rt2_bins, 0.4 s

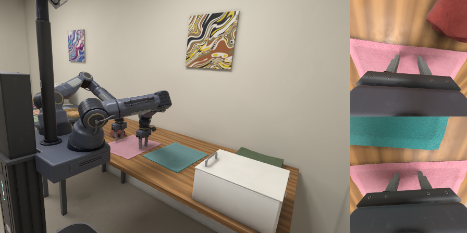R 505 -103 32, 0 0 -100, -100 -8 0, 50. L 490 127 33, 0 0 -100, 100 7 0, 49. Base. Camera -431 -942 550, 82 52 -23, 55 -83 8

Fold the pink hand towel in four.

0 127 128 120 128 128 128 139 128 127 120 128 128 128 141 128 128 128
